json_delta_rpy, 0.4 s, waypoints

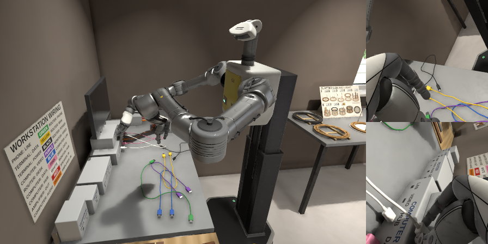R 747 -270 120, 54 2 -84, 0 100 2, 5, tips 16 35 134, 17 64 136, 7 49 68, -11 47 60. L 486 118 283, 8 -6 -100, 57 82 0, 19, tips 15 -26 134, 16 -76 135, 7 -47 80, -11 -43 71. Base. Camera 508 990 776, -13 -90 -42, -99 13 1

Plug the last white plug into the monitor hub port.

{"right": {"position": {"x": 2.2, "y": 0.7, "z": 0.1}, "rotation": {"roll": 0.0, "pitch": -0.2, "yaw": 0.0}, "grip": 0.00, "thumb": {"thumb_x": 6.0, "thumb_y": 40.2, "thumb_z": -20.1}, "index": {"index_x": 8.0, "index_y": -39.1, "index_z": -22.1}, "middle": {"middle_x": -0.1, "middle_y": -0.5, "middle_z": 0.5}, "ring": {"ring_x": 0.0, "ring_y": -0.6, "ring_z": 0.4}}, "left": {"position": {"x": 0.2, "y": 0.0, "z": -0.1}, "thumb": {"thumb_x": 0.4, "thumb_y": 0.7, "thumb_z": 0.2}, "index": {"index_x": -0.5, "index_y": -0.1, "index_z": -0.1}, "middle": {"middle_x": -0.2, "middle_y": 0.1, "middle_z": -0.2}, "ring": {"ring_x": -0.2, "ring_y": 0.0, "ring_z": -0.5}}, "base": {"forward": 0.2, "left": 0.1, "turn_left": 0.0}}
